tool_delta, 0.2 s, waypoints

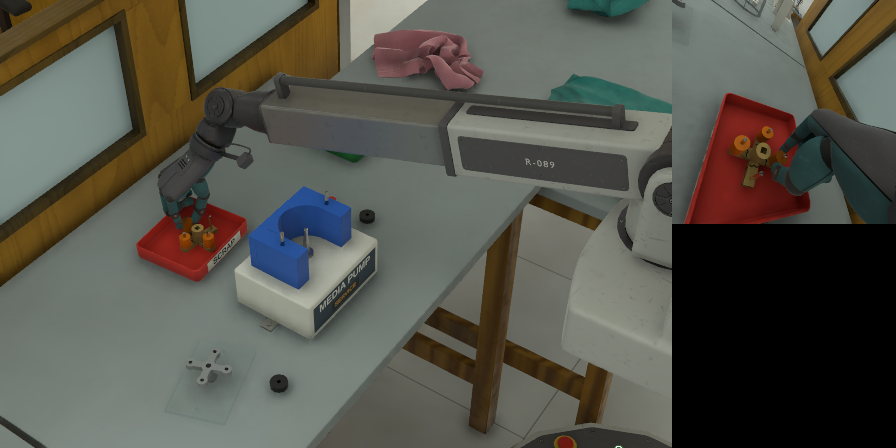R -295 1301 1445, 0 100 0, -87 1 -50, 0, tips 15 35 121, 16 64 122, 6 34 83, -8 31 74, -17 31 66. Base. Camera 1337, -1 67 74, 100 2 0

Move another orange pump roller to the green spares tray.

R499497463500500500501t501511496i502488497m501498493r500498494l501499494 B501500500
